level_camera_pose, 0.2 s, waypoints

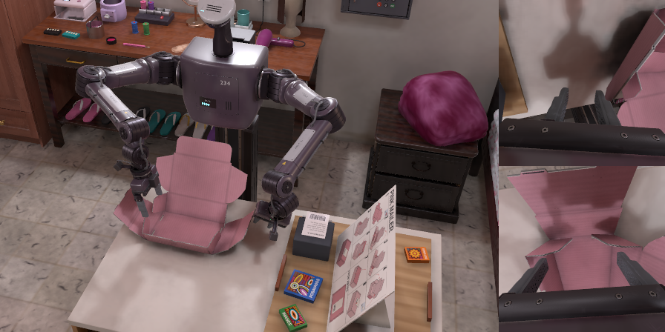R -317 1342 1455, 16 99 -5, 28 0 96, 106. L 57 1367 1388, -29 84 47, -92 -37 10, 40. Base. Camera 1450, 1 63 78, 100 -1 0
R421836614516599495528500596106 L514842597471584547408463510040 B500500500

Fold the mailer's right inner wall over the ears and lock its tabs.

R419836614516599495527500596106
